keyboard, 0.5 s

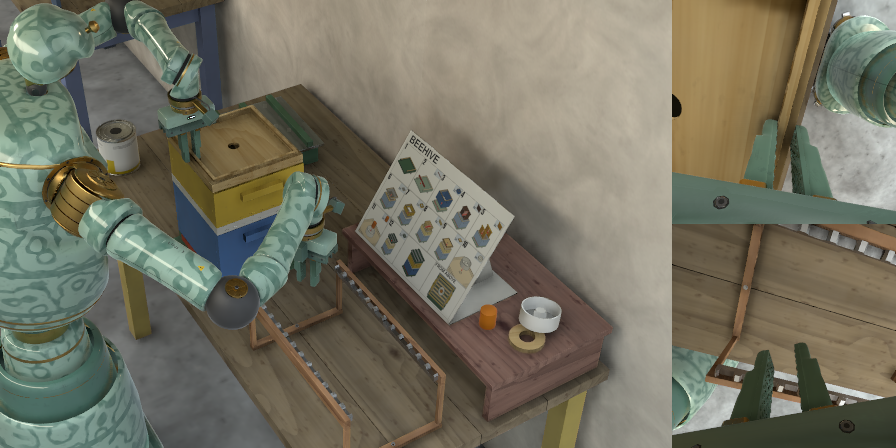R -55 1442 1582, 0 100 0, 87 0 -49, 20. L -309 1343 1861, 1 100 -2, -86 0 -52, 14. Base. Camera 1664, 0 64 77, 100 0 0

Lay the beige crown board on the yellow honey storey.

L> a1 f4 i1 x14
